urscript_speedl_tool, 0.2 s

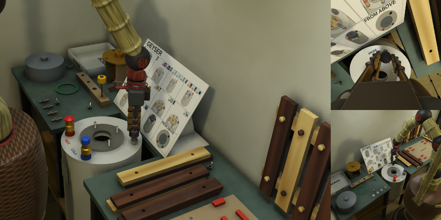R -46 905 1285, -1 100 -1, 10 -1 -100, 33. Base. Camera 986, 4 54 84, 100 -7 0

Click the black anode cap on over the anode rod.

speedl(in_tool([0.008, -0.005, 0.028, 0.00, 0.00, 0.00]), a=5)
rq_move(210)
set_base([0.000, 0.000, 0.00])
